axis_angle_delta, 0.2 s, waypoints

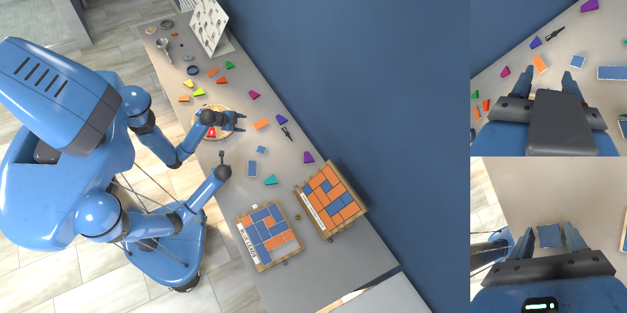R 374 223 846, -14 49 -86, 96 27 0, 59. L 482 408 1013, 71 34 -62, -3 -86 -50, 59. Base. Camera 514 -481 2178, -4 51 -86, 100 5 -2

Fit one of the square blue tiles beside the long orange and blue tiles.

right position: 0.0 0.0 -0.2
left position: 0.0 0.0 0.0
base: 0.0 0.0 0.0
